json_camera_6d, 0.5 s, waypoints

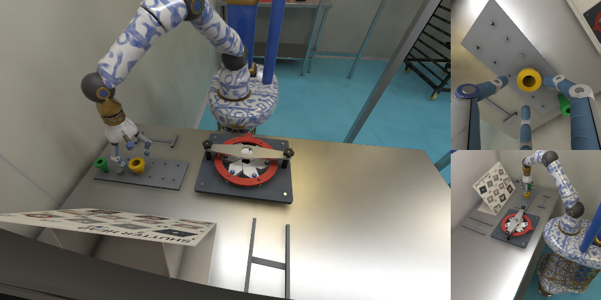R -314 13 705, 2 68 74, -99 11 -7, 67, tips 0 -42 146, 36 21 147, -36 20 147. Base. Camera 620, -1 -68 -73
{"arm": {"position": [-0.314, 0.013, 0.705], "rotation": [0.131, 0.727, -0.674, -0.991, 0.112, -0.072], "gripper": 0.067, "thumb": [0.000, -0.042, 0.146], "index": [0.036, 0.021, 0.147], "middle": [-0.036, 0.020, 0.147]}, "base": [0.000, 0.000, 0.000]}

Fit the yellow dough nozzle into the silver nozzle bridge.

{"arm": {"position": [-0.320, 0.023, 0.714], "rotation": [0.125, 0.725, -0.677, -0.992, 0.105, -0.070], "gripper": 0.067, "thumb": [0.000, -0.042, 0.147], "index": [0.036, 0.021, 0.147], "middle": [-0.036, 0.021, 0.147]}, "base": [0.000, 0.000, 0.000]}
